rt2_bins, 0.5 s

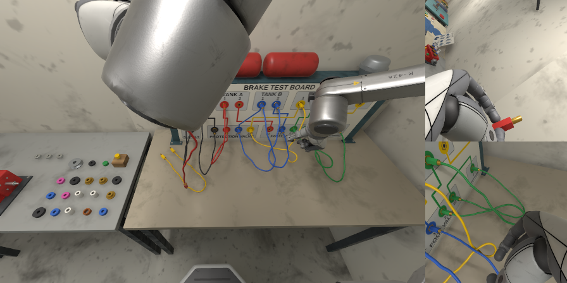R 555 -321 242, 44 35 -83, 0 -92 -39, 10, tips 17 32 122, 18 69 124, 7 47 80, -11 43 71. L 467 112 650, 99 -9 -7, -9 -100 5, 2, tips 17 -37 123, 19 -61 123, 7 -49 68, -11 -47 60. Base. Head -1 47. Camera 134 -3 703, 68 -1 -73, -1 -100 0

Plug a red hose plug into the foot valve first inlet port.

0 128 128 128 128 128 128 231 128 128 128 128 128 128 128 128 128 128 128 128 128 128 128 128 128 128 255 128 128 128 128 128 128 128 128 128 128 128 128 128 128 128 128 128
